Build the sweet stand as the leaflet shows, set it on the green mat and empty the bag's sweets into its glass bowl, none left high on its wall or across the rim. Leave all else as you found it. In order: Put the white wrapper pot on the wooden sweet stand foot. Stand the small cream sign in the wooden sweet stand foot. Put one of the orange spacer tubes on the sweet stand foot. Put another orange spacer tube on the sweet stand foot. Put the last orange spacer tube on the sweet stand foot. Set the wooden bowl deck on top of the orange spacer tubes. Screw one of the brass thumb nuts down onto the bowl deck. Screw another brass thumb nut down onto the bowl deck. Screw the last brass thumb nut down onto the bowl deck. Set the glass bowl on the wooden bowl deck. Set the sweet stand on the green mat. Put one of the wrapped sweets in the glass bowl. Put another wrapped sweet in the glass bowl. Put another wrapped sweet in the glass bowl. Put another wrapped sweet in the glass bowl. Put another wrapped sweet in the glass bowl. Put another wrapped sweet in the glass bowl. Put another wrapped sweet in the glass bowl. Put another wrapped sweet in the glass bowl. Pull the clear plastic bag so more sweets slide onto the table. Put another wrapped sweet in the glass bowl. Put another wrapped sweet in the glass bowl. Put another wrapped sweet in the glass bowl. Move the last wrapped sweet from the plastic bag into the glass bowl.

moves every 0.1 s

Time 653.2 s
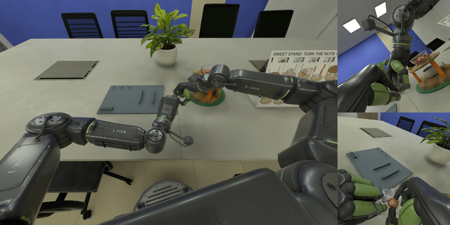C550 R509602352464591480450500586008t518531607i518561608m506544565r490542558l479541553e608556307 L506597343522564573481577439000t514461626i516447626m506456574r490460566l479461560e415574294 E484550

Lt502475491i504522491m500500497r500500497
Lm500500497r500500497l501499497
Lm500500497r500500497
Lm500500497r500500497l500500498
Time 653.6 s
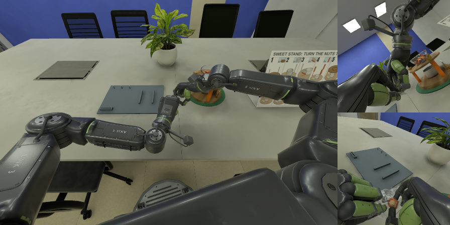C550 R509602352464591480450500586008t518531607i518561608m506544565r490542558l479541553e608556307 L506597343522564573481577439000t515461626i517448626m506456569r490460561l479460556e415574294 E484550

Lm500500497r500500497l500500498
Lm500500497l500500498
Lm500500497r500499497l500499498
Lm500500497l500499498
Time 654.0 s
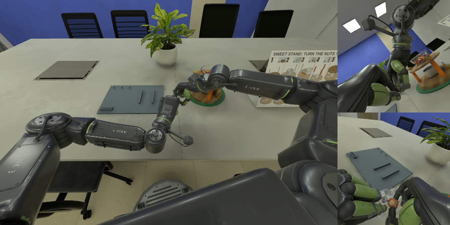C550 R509602352464591480450500586008t518531607i518561608m506544565r490542558l479541553e608556307 L506597343522564573481577439000t515461626i517448626m506456566r491460558l479460553e415574294 E484550

Lm500500497
Lm500499498r499499499l500499499
L500499498t503471489i505525488l500499499
L500499496t503470488i505526487r499499499
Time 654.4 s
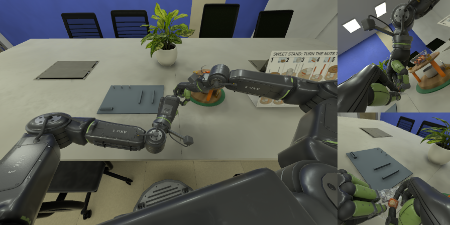C550 R509602352464591480450500586008t518531607i518561608m506544565r490542558l479541553e608556307 L506597343522564574481577439000t515461626i517447626m506455563r490459557l478459552e415574294 E484550

L500498494i505527487r500498499
L499498494
L499499494
L500499494
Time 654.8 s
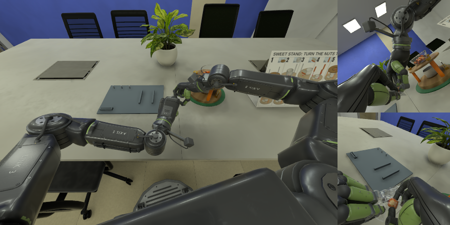C550 R509602352464591480449500586008t519530607i518561608m506544565r490542558l479541553e608556307 L506597342522564574481577439000t514459626i516446626m506455563r490457556l478458551e415575294 E484550

L500499493
L500498493
R499499499 L499499499
hold
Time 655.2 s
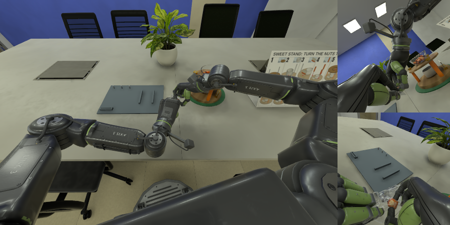C550 R509602351465591480450499586008t519530607i518561608m506544565r490542558l479541553e608556307 L506597341522564574481577439000t514459626i516446626m506455563r490457556l478458551e415576294 E484550

hold
hold
hold
hold
R501501498 L500500498499500500500
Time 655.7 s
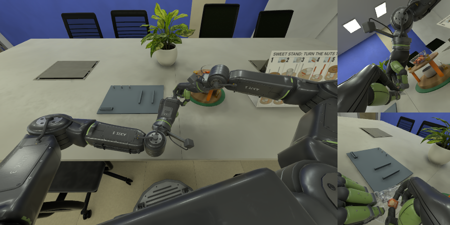C550 R509602351464591480450500586008t519530607i518561608m506544565r490542558l479541553e607556307 L506597341522564573481577439000t514459626i516446626m506455563r490457556l478458551e415576294 E484550

R501504496 L500503497498499500500
R502509494500499499500 L501507495497499500500
R502512493501498499500 L501511494496498501500
R503516492501498499500 L501514493495498501500
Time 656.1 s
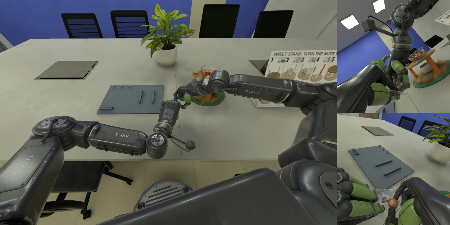C550 R510607349466592480448499585007t518530607i518561608m506544565r490542558l479541553e608558306 L507601339520568570482573434000t514459626i516446626m506455563r490457556l478458551e417578293 E484550

R504518490501499499500 L501516493495498501500
R505521489501499499500 L502518492494497501500e509509500
R504522488501498499500 L502520492494497502500e510507501
R504521488501498498500 L502519492494497502500e509508500
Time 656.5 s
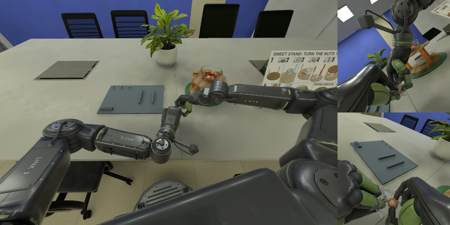C550 R512616345468593480446499584007t518531607i518561608m506544565r490542558l479541553e610560304 L508610336516574565483567428000t514459626i516446626m506455563r490457556l478458551e420581293 E484550

R504521489 L501519492494497501500e508510499
R504520490501499499500 L501517492494497501500
R504518490501498499500 L502515493494498501500
R504514492 L502512494495498501500
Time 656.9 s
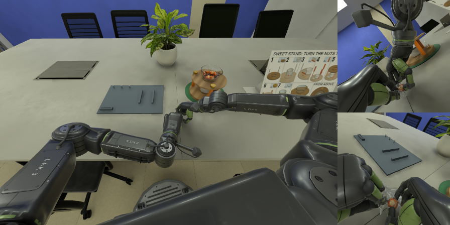C550 R514624342470593481445499583007t519531607i518561608m506544565r490542558l479541553e611563302 L508617334513580559485561422000t514459626i516446626m506455563r490457556l478458551e423585293 E484550

R503512493500499499500 L500511495496498501500
R502510494 L500509496497499501500
R501508495501499499500 L500506496498499501500
R501505496 L500504497
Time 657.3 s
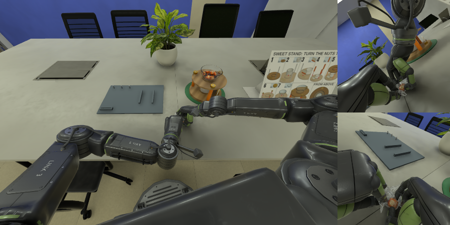C550 R515629339471594481443499582007t519531607i518561608m506544565r490542558l479541553e612564301 L509622332510583556486556419000t514459626i517446626m506455563r490457556l478458551e425588292 E484550

R501503497 L500503498499499500500
hold
hold
hold
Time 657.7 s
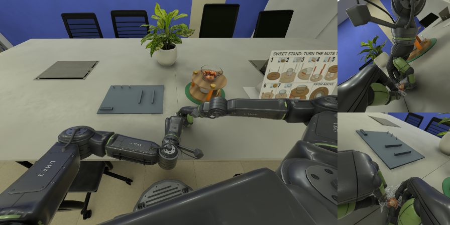C550 R515629339471594481443499582007t519531607i518561608m506544565r490542558l479541553e612564301 L509623332510583555487556418000t514459626i517446626m506455563r490457556l478458551e425589292 E484550

hold
Rt499503499i501496499m500500501
Rt499501499i500500499m500499504r500500502l500500502
Rt498498500i499503500m500500506r500498506l500500504
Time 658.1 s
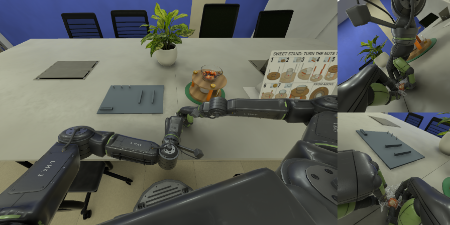C550 R515629339471594481443499582007t519531607i518562607m506544567r490542559l479541554e612564301 L509622332510583555486556418000t514459626i517446626m506455563r490457556l478458551e425589292 E484550

Rt498497500i499505500m500500506r500499504l500499503
Rm500500506l500499502
Rt499497500i499504501m500500502r500500502l500500502
Rm500500502l500500502
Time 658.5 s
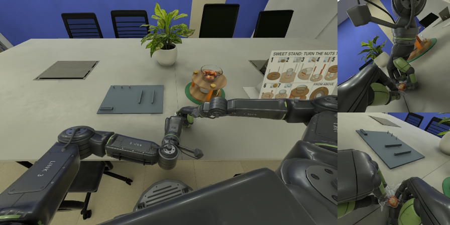C550 R516630339471594481443499582012t517528606i517566607m506544573r490541564l478540557e612564301 L509622332510583555487556418000t514459626i516446626m506455563r490457556l478458551e425589292 E484550

Rm500500501r500500502
R500496499r500500502
R500489500r500499501
R500487500t500501500l501499501
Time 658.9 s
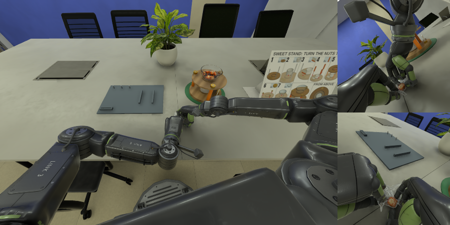C550 R516627339471594481443499582014t517527606i517567608m506544574r490540566l478540558e612564301 L509622332510583555486556418000t514459626i516446626m506455563r490457556l478458551e425589292 E484550

Ri500499499
R500497499
Ri500499500
hold
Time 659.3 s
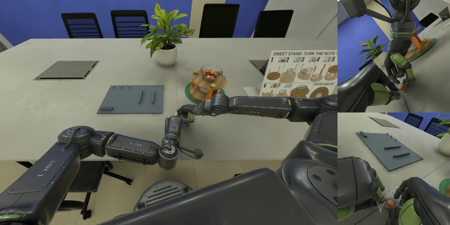C550 R516626339471594481443499582013t517528606i517567607m506544574r490540566l479539559e612563300 L509622332510583555486556418000t514459626i516446626m506455563r490457556l478458551e425589292 E484550

hold
R499499499
R498499499
hold
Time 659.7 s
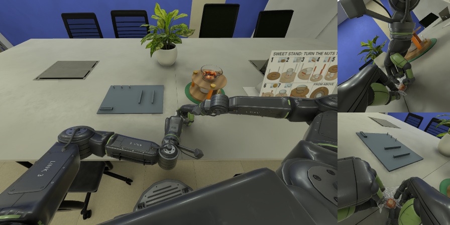C550 R516626339471594481443499582013t517528606i517567608m506544574r490540566l479539559e612563301 L509622332510583555486556418000t514459626i516446626m506455563r490457556l478458551e425589292 E484550

hold
hold
R497497498499500500500t499493501i499506500
R494496497499500501500
R493497496499500502500t500495500
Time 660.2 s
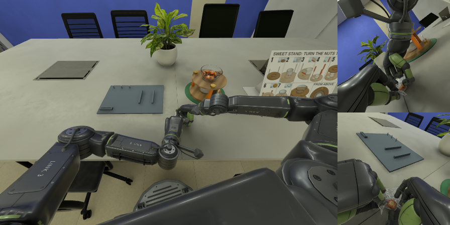C550 R515626339471594480443500582017t517525607i517569608m506544574r490540566l479539559e612563301 L509622332510583555486556418000t514459626i516446626m506455563r490457556l478458551e425589292 E484550

R493500496499500502500
R495503498
R497505499
R498506500
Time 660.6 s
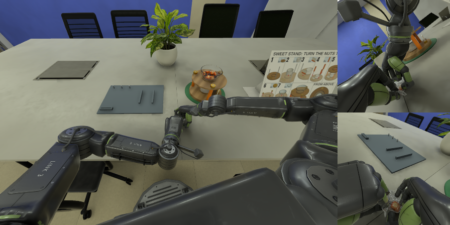C550 R513626338469593479443500582022t517522606i516573608m506544574r490540566l479539559e611564302 L509622332510583555486556418000t514459626i516446626m506455563r490457556l478458551e425589292 E484550

R498505500
hold
R499500499
hold
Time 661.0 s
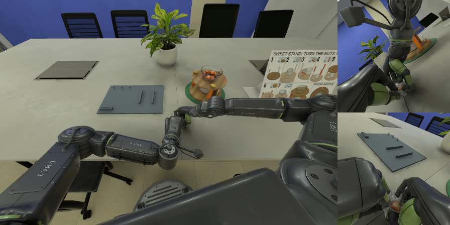C550 R512628338469593479443500582022t517522606i516573608m506544574r490540566l479539559e610565303 L509622332510583555486556418000t514459626i516446626m506455563r490457556l478458551e425589292 E484550

hold
R498499500
R497499502
R497499503
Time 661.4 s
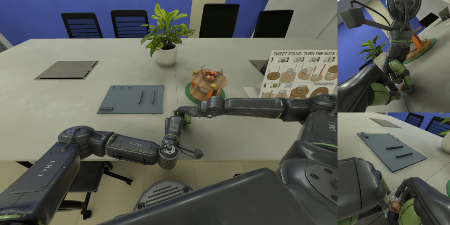C550 R512629339469593479443500582022t517522606i516573608m506544574r490540566l479539559e610565303 L509622332510583555486556418000t514459626i516446626m506455563r490457556l478458551e425589292 E484550

R497499504
R498499504
R499498504e498496503
R499498504
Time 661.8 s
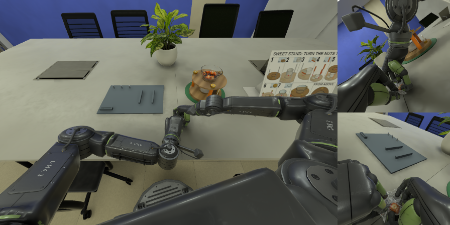C550 R511629341469593479443500582022t517522606i516573608m506544574r490540566l479539559e609565305 L509622332510583555486556418000t514459626i516446626m506455563r490457556l478458551e425589292 E484550

R499499505
R500500504
R500499504
R500498504
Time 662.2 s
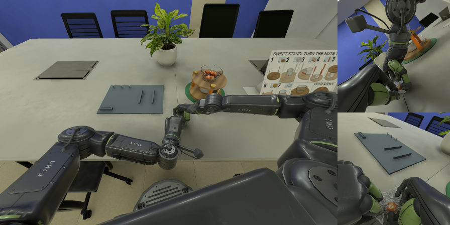C550 R511629343469593479443500582022t517522606i516573608m506544574r490540566l479539559e608564305 L509622332510583555487556418000t514459626i516446626m506455563r490457556l478458551e425589292 E484550

R500499504
R500499503t499499500
hold
hold
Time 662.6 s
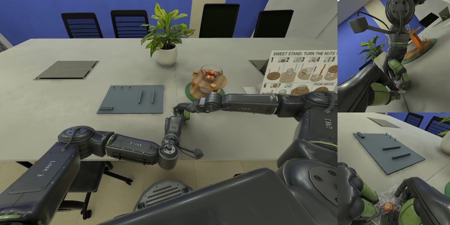C550 R511628345469593479443500582022t516521607i516573608m506544574r490540566l479539559e608564306 L509622332510583555486556418000t514459626i516446626m506455563r490457556l478458551e425589292 E484550

hold
R499496495505496503500t501505500i501495500
R499494492510493505500
R499496490509491505500
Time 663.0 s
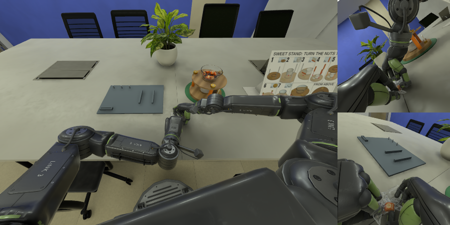C550 R511628344467593482440494580020t516523607i517570608m506544574r490540566l479539559e610564303 L509622332510583555486556418000t514459626i516446626m506455563r490457556l478458551e425589292 E484550

R497498489505491504500t500499499i500499499
R496501490499492500500t500501499i500497498m500500498r500501498l500500499 L499499499
R496501492495493495500t500498500i500499500m500500501r500501500l500500501
R496501494494494493500t500501500i500497500m500500499r500500499l500500499
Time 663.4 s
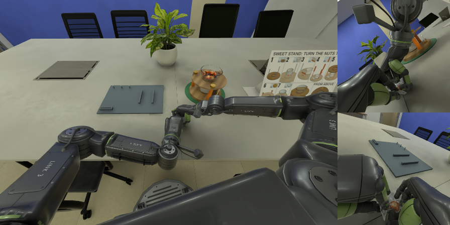C550 R510628340467593482431489572016t517525606i517567607m506544573r490540565l479539559e609563304 L509622332510583555486556418000t514459626i516446626m506455563r490457556l478458551e425589292 E484550

R497501495494496494500t500502500i500496500m500500497r500500497l500500497
R498501496496499496500r500500497l501500497
Rm500500497r500500497
Rt500502500i500498500m500500497r500500497l500501498
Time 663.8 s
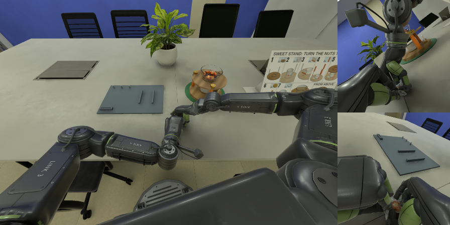C550 R510629338475593474428500569012t517527606i518563607m506544570r490540562l479539556e607563307 L509622332510583555487556418000t514459626i516446626m506455563r490457556l478458551e425589292 E484550

Rt500501500r500501498
Rm500500499r500501500
R500499499m500500501l500500501
R502499498m500500502r500500502l501499502
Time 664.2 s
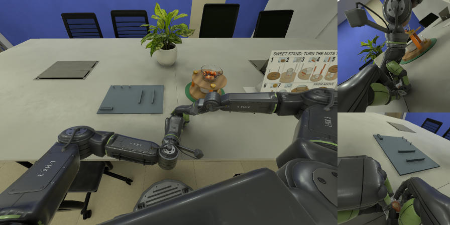C550 R510628338475593474428500569010t517528606i518562607m506544568r490541561l478540555e607563307 L509622332510583555486556418000t514459626i516446626m506455563r490457556l478458551e425589292 E484550

R503499496m500500503
R503500495r500499502l501499502
R503500496m500500502
R503500496l500500501
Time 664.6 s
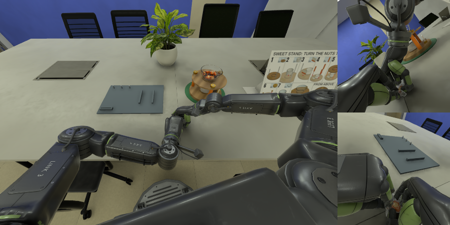C550 R511629337475593474428499569010t517528606i518562607m506543571r490541563l479539557e608563305 L509622332510583555486556418000t514459626i516446626m506455563r490457556l478458551e425589292 E484550

R503499496m500500501r500500501l500500501
Rm500500501
hold
hold
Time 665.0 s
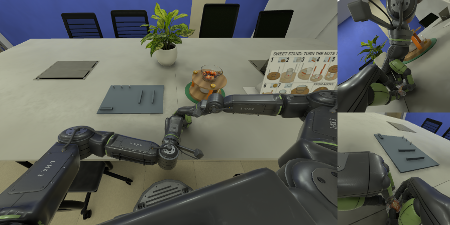C550 R512629336475593474428500569010t517528606i518562607m506543572r490540564l479539558e609562305 L509622332510583555486556418000t514459626i516446626m506455563r490457556l478458551e425589292 E484550

hold
Rm500500501 Lt503474489i505526488
Rt501499500i500502500r500500501l500500501 Lt502486495i502515494m500501504r500501502l501501502
Rt500498500i499505500m500500502 Lt501504498i500497498m500502507r500502507l501502505
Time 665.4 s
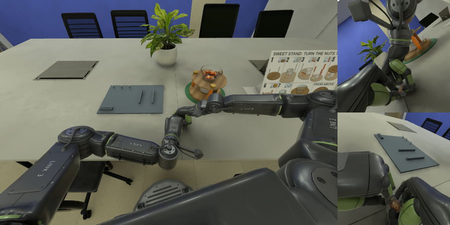C550 R512629336475593474428500569010t517528606i518563607m506543573r490540565l479539558e609562305 L509622332510583555486556418000t514459626i516446626m506455564r490457556l478459551e425589292 E484550

Ri499506500r500500502l500500501 Lt501512499i499489500m500501507r500502506
Lt501514498i499487499m500500504l500501504
Lm500500502r500500502
Lt500505500i500496500m500500502r500500502l500500502
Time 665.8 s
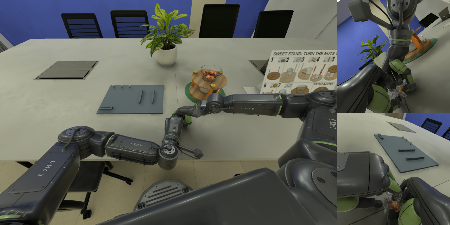C550 R512629336475593474428500569015t517526606i517568607m506543574r490540566l479539559e609562305 L509622332510583555487556418012t515472624i515434625m506456571r490459563l479461557e425589292 E484550

Lm500500502r500500502
Lt500499501i500501500m500500502r500500502l500500502
L499499497m500500502r500500502
L499499495m500500502e500497501
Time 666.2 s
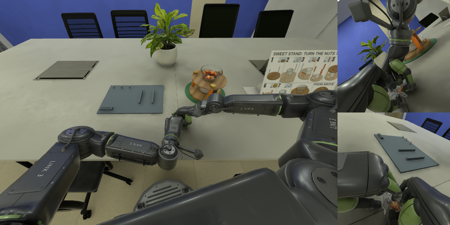C550 R512629336475593474428500569015t517526606i517568607m506543574r490540566l479539559e609562305 L509622331510583555486556418012t515472625i516434625m506457573r490459565l478461559e425589292 E484550

L498498492r500501501
L498497489
R500498499 L497496485
R499495499 L496493483
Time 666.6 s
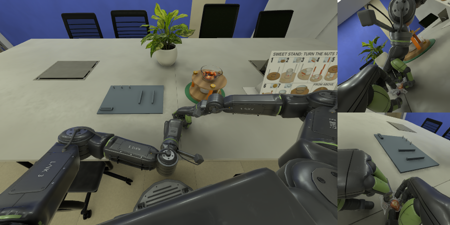C550 R512629336475593474428500569015t517526606i517568607m506543574r490540566l479539559e609563305 L508622326510583555487556418011t515472625i516434625m506457574r490460566l478461559e425589291 E484550

R499491499 L496489483
R499489499 L497488485
R500487499 L497487488e502496503
R500487499 L498489490
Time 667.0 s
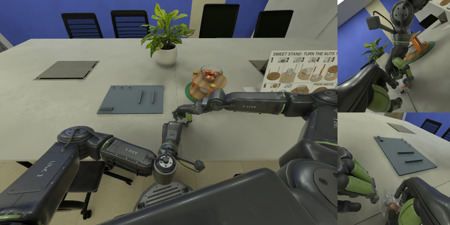C550 R512624336475593474428499569015t517526606i517568607m506543574r490540566l479539559e610561304 L507617321510583555487556418011t515472625i516434625m506457574r490460566l478461559e425589292 E484550

R499490499 L499491494
R499493499 L499494496
hold
hold
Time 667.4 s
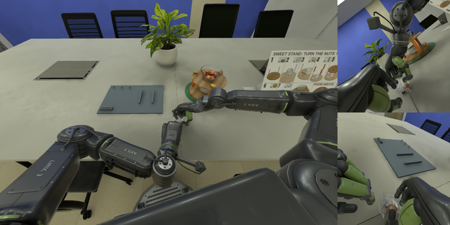C550 R512622336475593474428500569015t517526606i517568607m506543574r490540566l479539559e610560304 L507615319510583555487556418011t515472625i516434625m506457574r490460566l478461559e425588292 E484550

hold
R497499497500505500500t500501500
R494499495500510499500t500503499i500497499m500500498r500500498l500500499
R493500494501513499500t501504500i501496500m500501500r499500500l500500501
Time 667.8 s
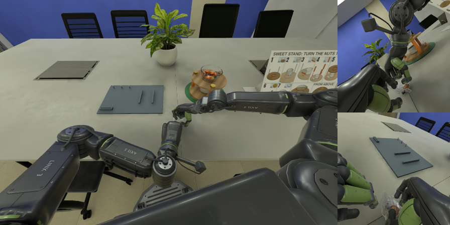C550 R511622335473594477435500576013t517527605i517567607m506543573r490540566l479539559e610561304 L507615319510583555486556418011t515472625i516434625m506457574r490460566l478461559e425588292 E484550

R494501494501512499500t500501500i500498500r500500499l501500500
R496501496501507500500t500502501i500498501m500500501r500500501l500500501
R498500498501503500500t500499500i500499500r500500499l500500499
R499499499t500501500r500500501l500500501
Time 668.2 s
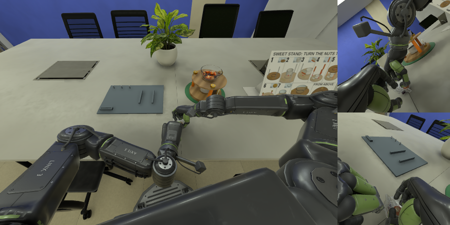C550 R510623334471594481442499582010t517529606i518565608m506543574r490540566l479539559e610562304 L507615319510583555487556418011t515472625i516434625m506457574r490460566l478461559e425588292 E484550

Ri500498499m500500499r500500499l500500499
R499499499t500499500i500499500m499500500r500500501l501500500
R500502499t500502500i500497500m500500499r500500499l500500499
R500504499t500500501i500500501m500500501r500500501l500500501
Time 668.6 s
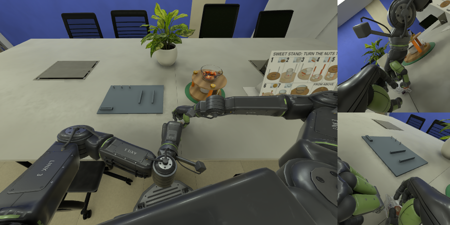C550 R510623334472594481442499582009t517530606i518563607m506543573r490540566l479539559e610563304 L507615319510583555487556418011t515472625i516434625m506457574r490460566l478461559e425588292 E484550

R499504499
R499504499i500501500
R500504499
R500504499
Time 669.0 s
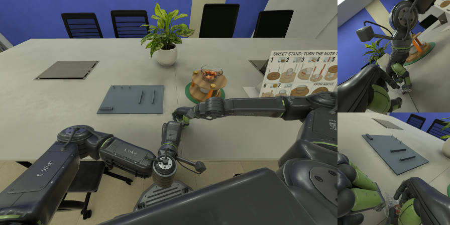C550 R510626334472594481442499582009t517529607i518564608m506543574r490540567l478539560e609563304 L507615319510583555487556418011t515472625i516434625m506457574r490460566l478461559e425588292 E484550

R499504499
R499505499
R500505500
R500504500e499499501
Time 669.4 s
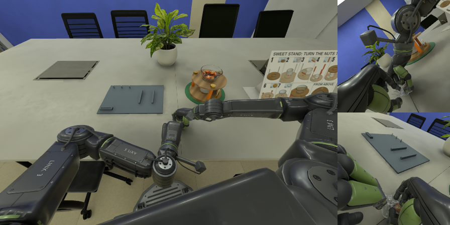C550 R510628335472594481442499582009t517529607i518564608m506543574r490540567l478539560e609565304 L507615319510583555486556418011t515472625i516434625m506457574r490460566l478461559e425588292 E484550

R499504499e499497502
R499503499e499500501
R499502499
R500499499
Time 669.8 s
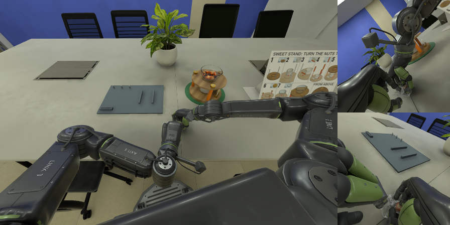C550 R509629335471594481442499582009t517529607i518564607m506543574r490540567l478539560e609564305 L507615319510583555487556418011t515472625i516434625m506457574r490460566l478461559e425588292 E484550

hold
hold
hold
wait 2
R498498498499500499500t500503500i500498501
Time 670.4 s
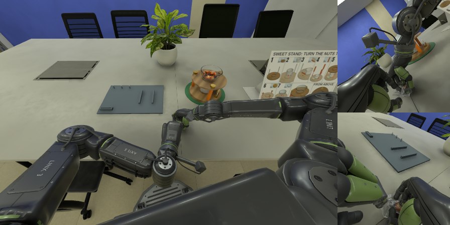C550 R510629335472594481442499582009t517529607i518564607m506543574r490540567l478539560e609564305 L507615319510583555487556418011t515472625i516434625m506457574r490460566l478461559e425588292 E484550

R498497498t500502499i500499500r500500499l500500499
R498497498t501505498i501496498m500500498r500500498l501500498
Rt501506497i501494497m500500497r500500497l501500497
Rt501506498m500500497r500500497
